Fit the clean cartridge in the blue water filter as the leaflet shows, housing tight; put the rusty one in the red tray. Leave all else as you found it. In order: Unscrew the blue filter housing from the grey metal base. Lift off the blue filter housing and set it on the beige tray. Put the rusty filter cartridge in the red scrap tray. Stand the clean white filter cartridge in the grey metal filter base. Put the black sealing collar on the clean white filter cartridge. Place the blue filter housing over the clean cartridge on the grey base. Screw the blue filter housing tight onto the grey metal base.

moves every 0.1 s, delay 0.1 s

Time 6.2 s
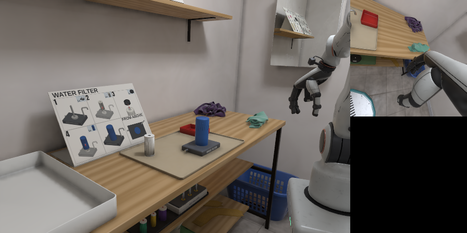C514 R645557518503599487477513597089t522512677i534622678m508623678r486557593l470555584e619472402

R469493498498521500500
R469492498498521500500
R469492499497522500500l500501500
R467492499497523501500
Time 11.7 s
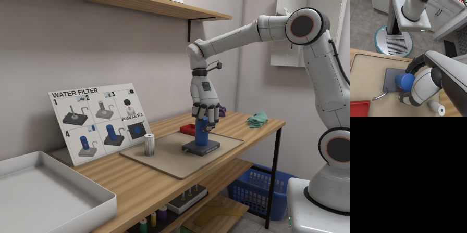C514 R533569510485592536537539415068t522521677i534610678m509611678r486557594l470556585e599479443

R501500500500497500500t500504500i500495500m500495500
R501500500500496500500t500504500i500499500m499500500
R501499500500495500500t500504500m500501500
R502499501500488500500t500504499i500496499m500496499r500500499
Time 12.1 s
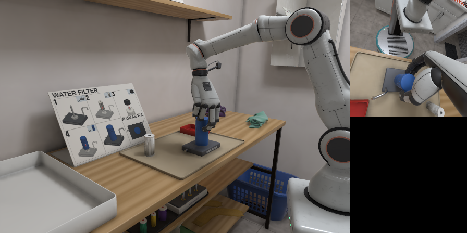C514 R533569510483592535540539417060t521525677i534607678m509607678r486557594l470556585e599479443

R502499501500479500500t501514498i499490499m500490498r500500496l500500497
R503499502500465500500t501524495i499485497m500486496
R504499504500453500500t500526494i499486497m500486496r500500496l501500496
R504499505501447500500t498527494i499485497m500486496r500500496l501501496
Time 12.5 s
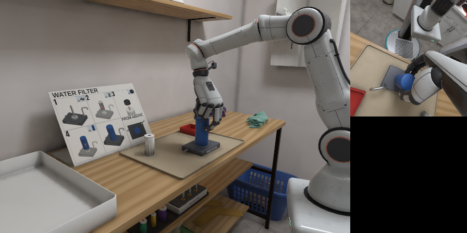C514 R533569510473592527564538434056t524528676i534605678m508605678r486557591l470556582e599478442

R503499506501445500500r500500496
R501499506501445500500r500501496l501501497
R500499505501446501500r500501496l500501497
R499499505501445501500
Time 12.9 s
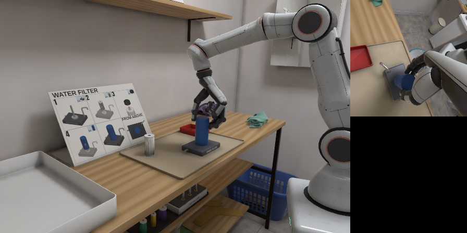C514 R533569511462592497592538502055t521528676i534604678m508605678r486557586l470557578e602476439

R498499505501445501500t502527494r499501496l500501497
R498499504500446502500
R497499503500447502500i498487498m500486496r499501497l500501497
R497499502500449502500
